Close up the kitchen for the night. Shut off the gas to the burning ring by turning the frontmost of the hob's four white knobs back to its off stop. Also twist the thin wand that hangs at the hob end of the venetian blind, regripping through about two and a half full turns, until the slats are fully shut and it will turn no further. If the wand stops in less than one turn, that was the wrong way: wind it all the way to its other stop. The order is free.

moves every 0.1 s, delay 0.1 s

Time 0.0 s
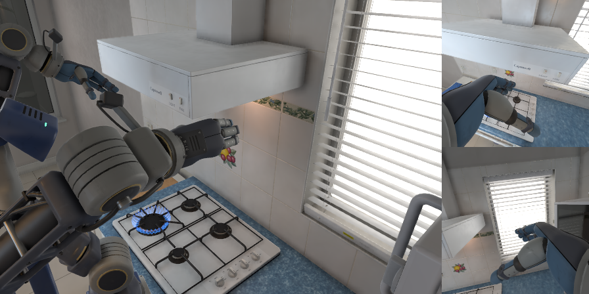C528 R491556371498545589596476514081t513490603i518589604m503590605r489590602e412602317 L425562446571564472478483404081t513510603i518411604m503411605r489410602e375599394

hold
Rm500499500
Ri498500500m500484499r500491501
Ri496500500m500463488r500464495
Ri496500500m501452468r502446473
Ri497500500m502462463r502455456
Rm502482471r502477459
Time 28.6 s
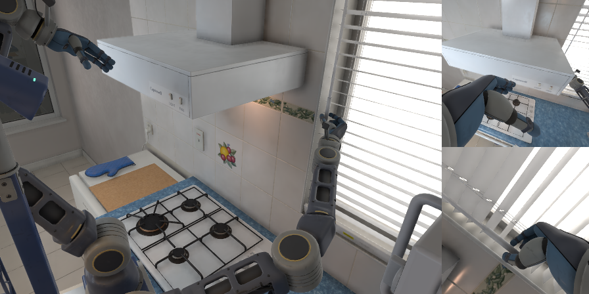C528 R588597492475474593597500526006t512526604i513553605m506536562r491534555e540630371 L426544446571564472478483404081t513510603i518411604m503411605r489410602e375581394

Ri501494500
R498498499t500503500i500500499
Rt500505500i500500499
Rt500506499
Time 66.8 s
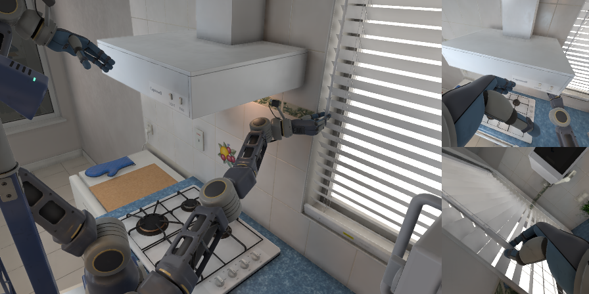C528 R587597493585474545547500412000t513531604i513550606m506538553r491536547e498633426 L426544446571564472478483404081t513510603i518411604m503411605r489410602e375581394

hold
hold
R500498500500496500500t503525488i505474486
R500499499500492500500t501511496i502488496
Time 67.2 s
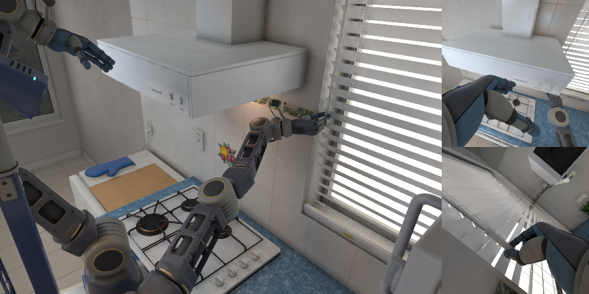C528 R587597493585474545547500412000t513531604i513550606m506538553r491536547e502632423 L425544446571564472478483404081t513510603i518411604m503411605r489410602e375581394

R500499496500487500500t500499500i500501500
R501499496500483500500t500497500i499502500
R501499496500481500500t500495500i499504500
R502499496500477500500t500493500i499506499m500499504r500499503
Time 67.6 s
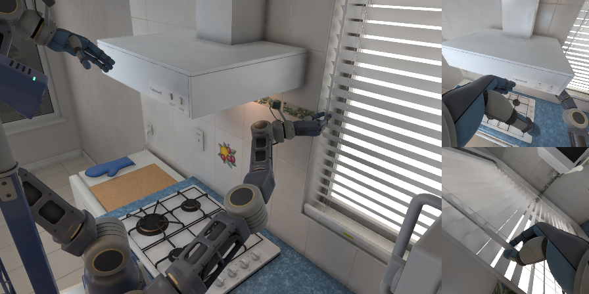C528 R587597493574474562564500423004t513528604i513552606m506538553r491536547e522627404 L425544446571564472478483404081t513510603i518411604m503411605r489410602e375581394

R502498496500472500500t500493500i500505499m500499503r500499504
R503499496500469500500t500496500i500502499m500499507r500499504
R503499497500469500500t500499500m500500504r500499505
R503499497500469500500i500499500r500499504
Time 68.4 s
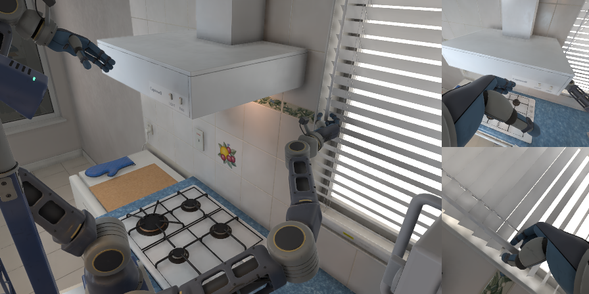C528 R588597492500474597600500500011t513522604i513556605m506536560r492534555e539628371 L426544446571564472478483404081t513510603i518411604m503411605r489410602e375581394

R503499499500475500500
R501499499500484500500
hold
hold
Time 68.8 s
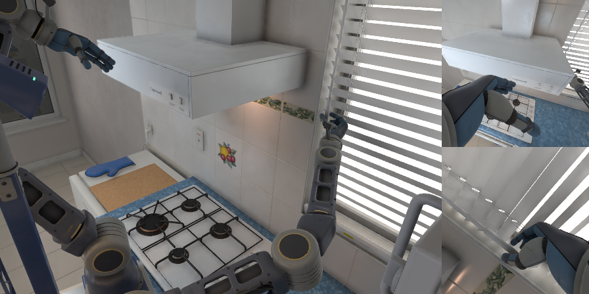C528 R588597492472474592596500530011t513522604i513556605m505536562r492534555e540630372 L426544446571564472478483404081t513510603i518411604m503411605r489410602e375581394

hold
Rt500505500i500496500
hold
Ri500496500
Rt500504500i500496500m500500501
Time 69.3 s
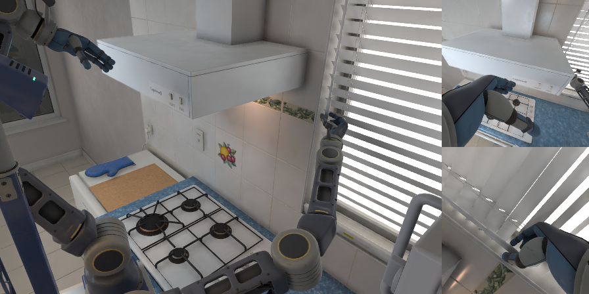C528 R588597492472474592596500530006t513526604i513553605m505536562r492534555e540630372 L426544446571564472478483404081t513510603i518411604m503411605r489410602e375581394

Rt500504500i501496500
Rt500504500i501496500
Rt500502499i500498499
Rt501513495i502487495m500500498r500500498
Rt503524489i504477489m500500497
Rt504529486i506472485r500500497
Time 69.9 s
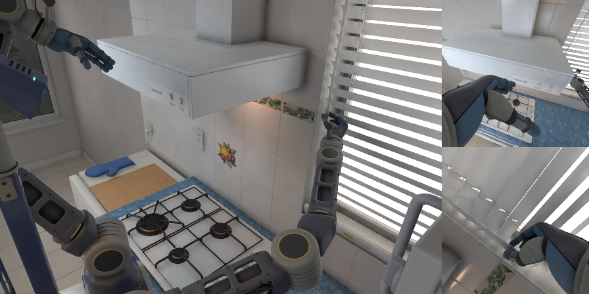C528 R588597492472474592596500530001t513530604i513550605m505536561r492534554e540630372 L426544446571564472478483404081t513510603i518411604m503411605r489410602e375581394

R499499499500502499500t503527486m500500497
R498499498500508499500t503527486r500500498
R496499498500516500500m500500497r500500498
R495499499500524500500r500500498
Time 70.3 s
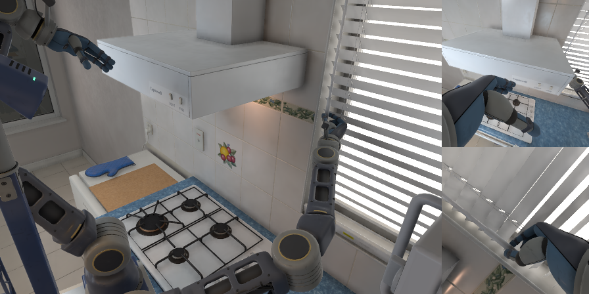C528 R588597492483474595598500518000t513530604i513549605m505537558r492534552e540629371 L426544446571564472478483404081t513510603i518411604m503411605r489410602e375581394

R494499499500528500500
R494499499500529500500m500500497r500500498e491491517
R494499499500530500500e488493526
R494499500500530500500
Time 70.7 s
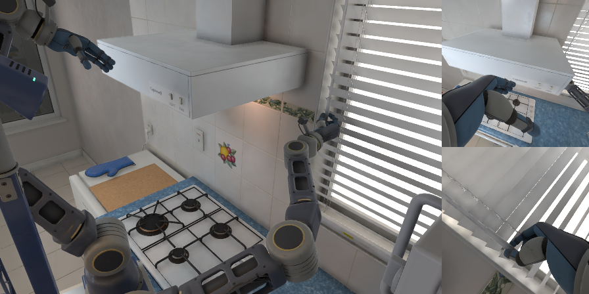C528 R587597492524474594597500475000t513531604i513550605m505537555r492534549e536626377 L426544446571565472478483404081t513510603i518411604m503411605r489410602e376581394

R494499501500530500500m500501498r500501498
R495499501501530500500
R495498501500530500500
R495498502500529500500
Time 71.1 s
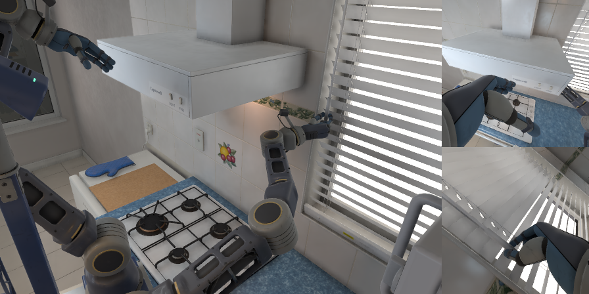C528 R587597492562474574577500436000t513530604i513549605m505538553r492535548e526624396 L426544446571565472478483404081t513510603i518411604m503411605r489410602e376581394

R496499502500527500500r500501499
R496499501500521500500
R497499501501515500500
R497499499501511500500
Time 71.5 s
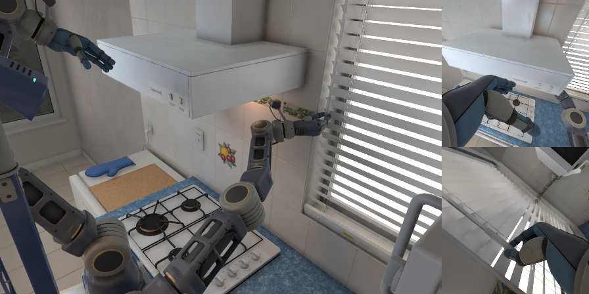C528 R587597493582474551552500415000t513531604i513550605m505538553r491536547e509629417 L426544446571565472478483404081t513510603i518411604m503411605r489410602e376581394

hold
hold
hold
R500498499499496500500t502516494i503484494
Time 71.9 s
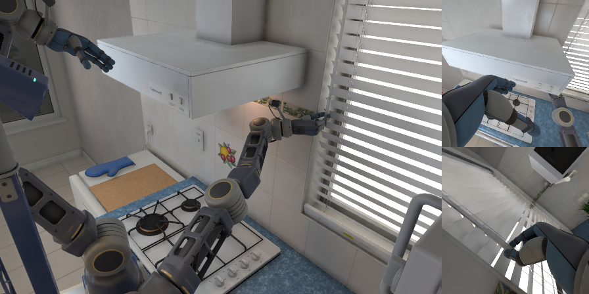C528 R586597492585474546548500412000t513531604i513549605m505538553r491536547e503631422 L425544446571564472478483404081t513510603i518411604m503411605r489410602e375581394

R500498498498491501500t500501500i500498500
R501498497499485502500t500498500i500502500
R502498497499481502500t500496500i499503500e541488455
R502499496499478501500t500496499i500504499
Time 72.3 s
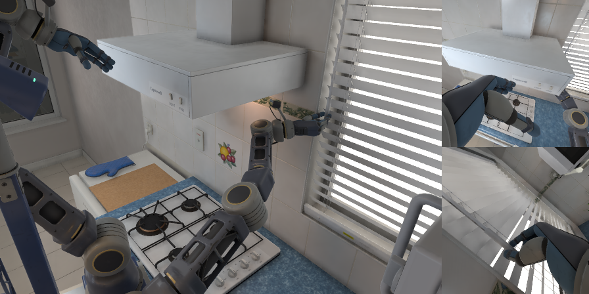C528 R587597493575477562564500423004t513528604i513552605m505538553r491536547e519626406 L426544446571564472478483404081t513510603i518411604m503411605r489410602e375581394

R502498496499474501500t500496500
R503498496499471501500t500496500m500500501r500499501
R503498496499469500500t500497501m500499504r500499504e528500450
R503499496500469500500i500501501m500500505e524505455
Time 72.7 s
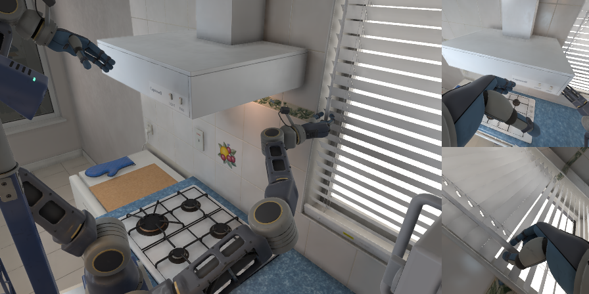C528 R587597492543479588590500455010t513524604i513555605m505537554r492535548e532623385 L426544446571564472478483404081t513510603i518411604m503411605r489410602e375581394

R503499497500469500500m500498505r500499505e519508462
R503499498501469500500m500498504r500499505
R504499498502469500500m500499503
R504499498502470500500i499500500r500500503
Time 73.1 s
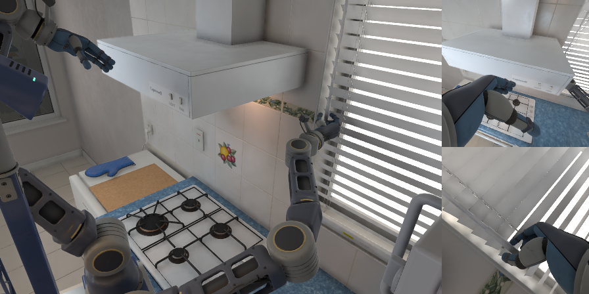C528 R588597492500478597600500500010t513523604i513556606m505535560r492534554e539627372 L426544446571564472478483404081t513510603i518411604m503411605r489410602e375581394

R503499499503473500500
R502499500503479500500m500501501r500500501
R499499500502488500500m500501501
R498499499
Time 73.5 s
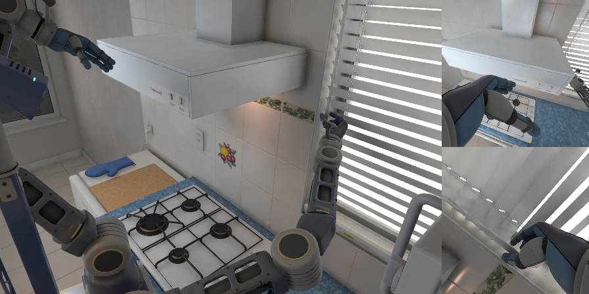C528 R588597492471474592595500530011t513523604i512556606m505536561r492534555e539630372 L426544446571565472478483404081t513510603i518411604m503411605r489410602e375581394

Rm500501501
hold
R499499499t500505500i501494500m500500501
hold
Ri501494500
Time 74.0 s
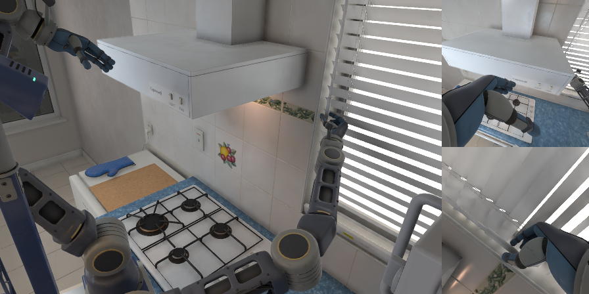C528 R588597492471474592595500530006t513526604i513553606m505536562r492534555e540630372 L426544446571564472478483404081t513510603i518411604m503411605r489410602e375581394

Rt500504500i501494500
Rt500504500i500499499
Rt500504500
Rt500507498i501490497
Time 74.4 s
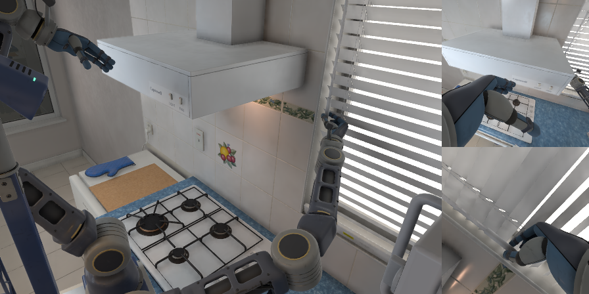C528 R588597492471474592595500530003t513529605i513552606m505536562r492534555e540630372 L426544446571564472478483404081t513510603i518411604m503411605r489410602e375581394

Rt502517493i504478492m500500498r500500498
Rt503526487i506469485m500500497
Rt504528486i507469483r500500497
R498499499500501500500t504528486i507469483m500500497
R497499499500508500500m500500497r500500498
